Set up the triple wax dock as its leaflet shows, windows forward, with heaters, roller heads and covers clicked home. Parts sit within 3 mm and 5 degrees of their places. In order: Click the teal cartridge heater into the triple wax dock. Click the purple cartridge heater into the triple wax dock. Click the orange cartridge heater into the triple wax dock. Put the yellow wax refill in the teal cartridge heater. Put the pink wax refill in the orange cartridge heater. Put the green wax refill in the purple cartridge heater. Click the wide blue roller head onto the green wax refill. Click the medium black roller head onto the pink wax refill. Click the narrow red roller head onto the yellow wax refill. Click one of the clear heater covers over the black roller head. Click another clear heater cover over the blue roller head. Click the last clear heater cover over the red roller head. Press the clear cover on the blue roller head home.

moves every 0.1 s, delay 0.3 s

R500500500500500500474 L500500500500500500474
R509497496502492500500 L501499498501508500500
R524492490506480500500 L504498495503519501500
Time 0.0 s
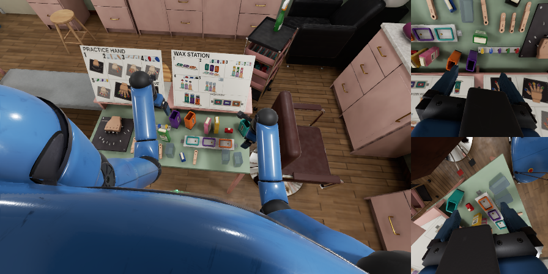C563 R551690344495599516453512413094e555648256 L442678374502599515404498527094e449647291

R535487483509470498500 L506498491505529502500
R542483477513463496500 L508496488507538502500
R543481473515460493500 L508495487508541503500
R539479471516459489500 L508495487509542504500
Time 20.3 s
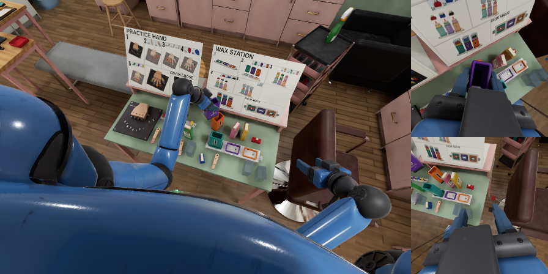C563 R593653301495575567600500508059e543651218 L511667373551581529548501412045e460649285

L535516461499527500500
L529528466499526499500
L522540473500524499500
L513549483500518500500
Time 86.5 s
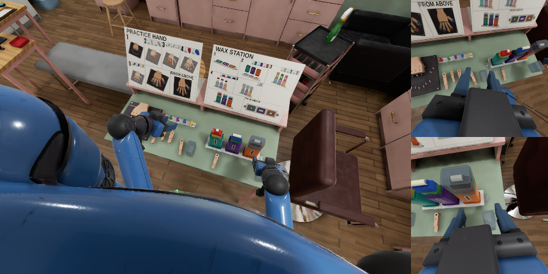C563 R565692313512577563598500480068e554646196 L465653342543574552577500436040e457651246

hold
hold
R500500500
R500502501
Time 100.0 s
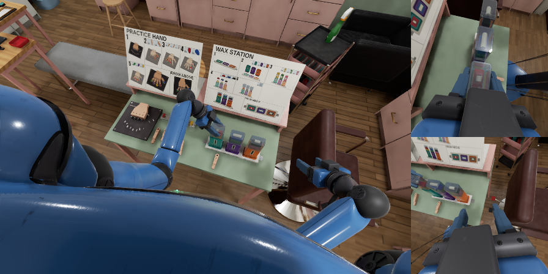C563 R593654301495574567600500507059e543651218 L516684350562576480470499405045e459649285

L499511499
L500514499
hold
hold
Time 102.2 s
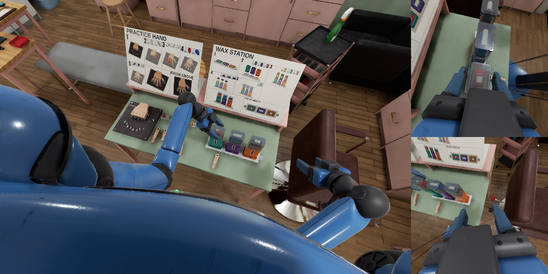C563 R593654301495574567600500507059e543651218 L518686349562576480469499405062e460649285

L532504490
L526511492
L518514494
L509509496
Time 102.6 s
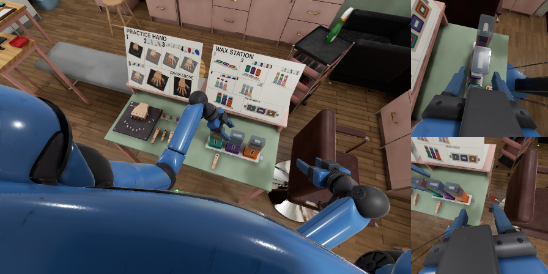C563 R593654302495574567600500507059e543651218 L531682345561576480469499405062e463649284

hold
hold
L500500500500500500460
L500500500500500500460
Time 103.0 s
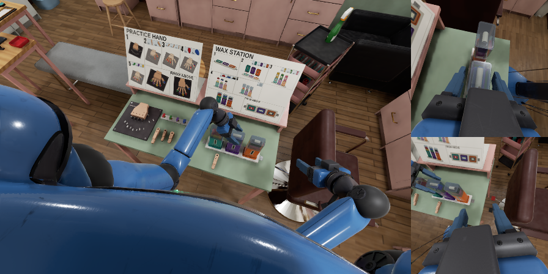C563 R592654302495574567600500507059e543651218 L539687343561576480469499405062e465648284

L500500500500500500460
L500500500500500500460
L500500500500500500490
L500500500500500500490
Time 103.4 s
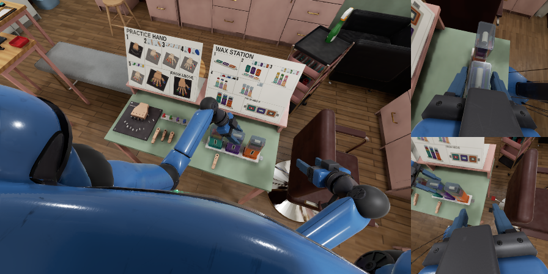C563 R593654302495574567600500507059e543651218 L539687343561576480469499405048e465648284

L500501500500500500490
L500504500
L500508500
L500511499
L500514499
L500514500
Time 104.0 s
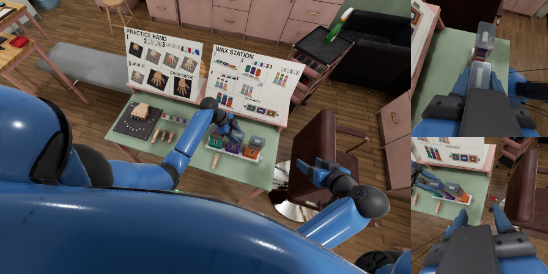C563 R593654302495574567600500507059e543651218 L539687343562576480469499405045e466649285

L500513500
L500508500
L500503500
L500501500
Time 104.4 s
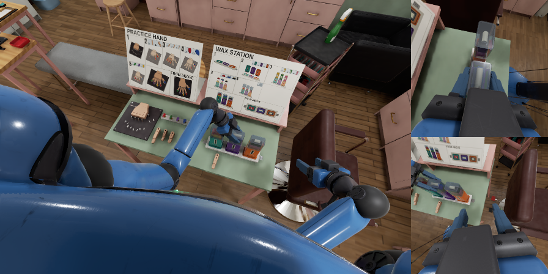C563 R593654302495574567600499507059e543651219 L540687344562576480469500405045e466648286

hold
hold
L500500500500500500500
hold
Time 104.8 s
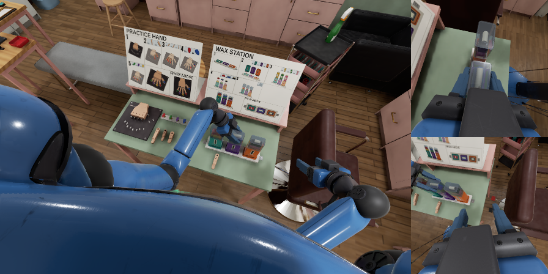C563 R593654301495574567600500507059e543651218 L539687342562576480469500405045e465649284

hold
hold
L500500500500500500514
hold
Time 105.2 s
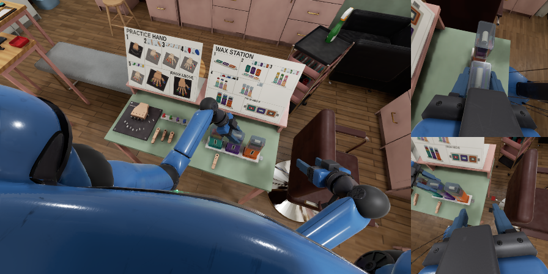C563 R593654302495574567600500507059e543651218 L539687342562576480469500405045e465649284

hold
hold
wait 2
L499498500
L494488501500499500500
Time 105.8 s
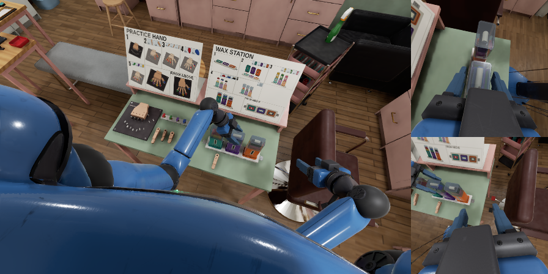C563 R593654302495574567600500507059e543651218 L539687342562576480469500405059e465649284

L488476503500497500500
L478465504500493500500
L469458504499489500500
L461459503499485499500
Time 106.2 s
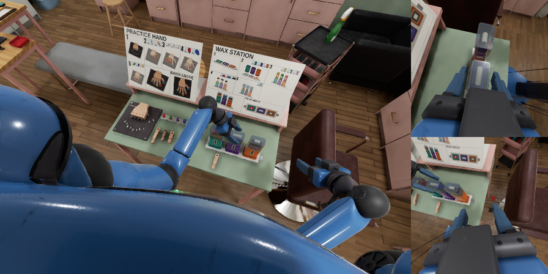C563 R592654301495574567600500507059e543651218 L537684343562576481471500404059e465649284

L455463503500481499500
L450469501500478500500
L448475500500476500500
L446481499500475499500
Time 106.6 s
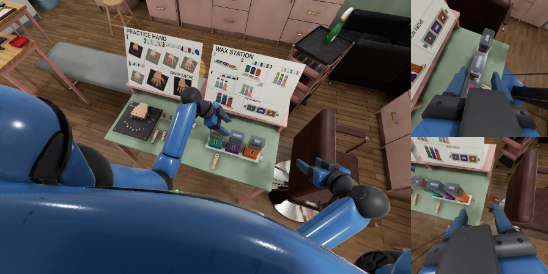C563 R593654301495574567600500507059e543651218 L522666345565576493490500400059e460650280

L445486499500475499500
L445490498499474500500
L446493497499473500500
L448497497500473500500
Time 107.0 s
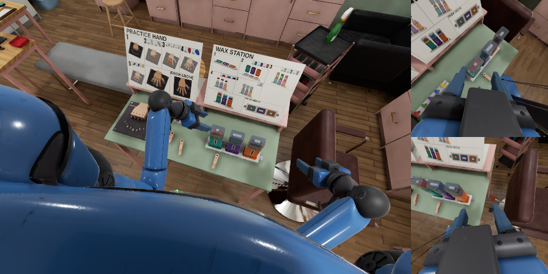C563 R593654302495574567600500507059e543651218 L499655344564575518527500404059e454652268

L451499497501474500500
L460501498501479500500
L472502498500484500500
L485502500500491500500
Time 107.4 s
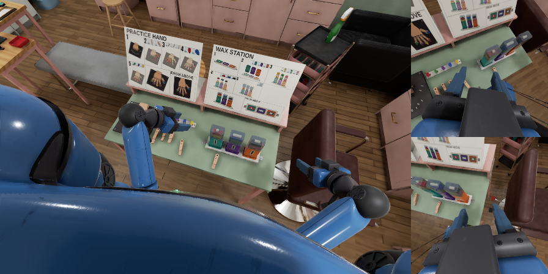C563 R593654302495574567600500507059e543651218 L475653343552575541563499422059e454652254

L495502501500497501500
hold
L500500500
hold
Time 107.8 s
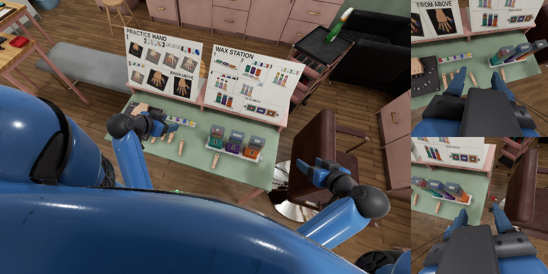C563 R593654302495574567600500507059e543651218 L465653342543574551577500436059e457651246

hold
hold
hold
hold
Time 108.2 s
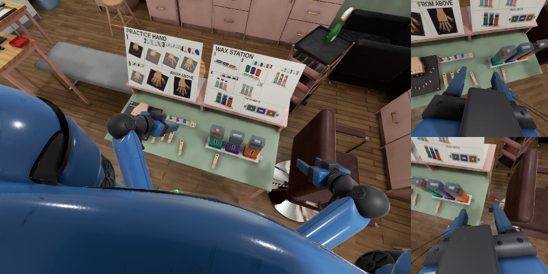C563 R593654302495574567600500507059e543651218 L465653342543574551577500436059e457651246

hold
hold
hold
hold
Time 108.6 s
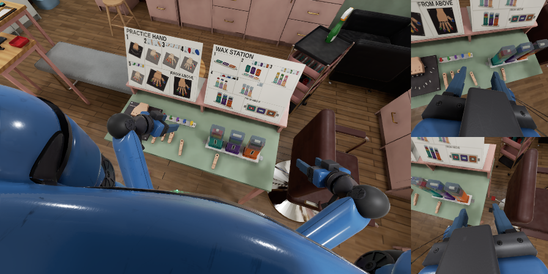C563 R593654302495574567600500507059e543651218 L465653342543574551577500436059e457651246

done
